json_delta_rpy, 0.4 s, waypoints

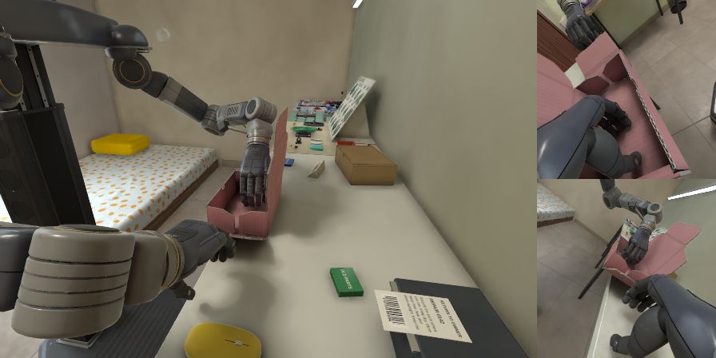R 475 -281 846, 3 34 -94, 9 94 34, 50, tips 15 15 124, 21 79 125, 4 79 125, -12 80 122, -27 82 109. L 480 41 818, 0 3 -100, -6 100 3, 40, tips 15 -19 124, 21 -75 125, 4 -74 125, -12 -75 121, -28 -77 109. Base. Camera 636 -590 1149, -15 91 -39, 99 17 1

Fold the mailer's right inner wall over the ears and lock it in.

{"right": {"position": {"x": 0.6, "y": 0.4, "z": -2.7}, "rotation": {"roll": 0.0, "pitch": 0.2, "yaw": 0.0}, "thumb": {"thumb_x": 0.1, "thumb_y": -0.4, "thumb_z": 0.0}, "index": {"index_x": 0.0, "index_y": 0.2, "index_z": 0.0}, "middle": {"middle_x": 0.0, "middle_y": -0.5, "middle_z": 0.0}, "ring": {"ring_x": 0.0, "ring_y": -0.2, "ring_z": 0.0}, "little": {"little_x": 0.0, "little_y": 0.6, "little_z": 0.0}}, "left": {"position": {"x": -1.5, "y": 1.8, "z": -7.2}, "rotation": {"roll": 1.2, "pitch": 0.2, "yaw": -0.2}, "grip": 0.43, "thumb": {"thumb_x": 0.1, "thumb_y": -0.5, "thumb_z": 0.1}, "index": {"index_x": 1.2, "index_y": -2.1, "index_z": 1.5}, "middle": {"middle_x": -0.3, "middle_y": -0.2, "middle_z": 0.2}, "ring": {"ring_x": 0.0, "ring_y": -0.7, "ring_z": 0.0}, "little": {"little_x": -0.1, "little_y": 0.0, "little_z": 0.0}}}
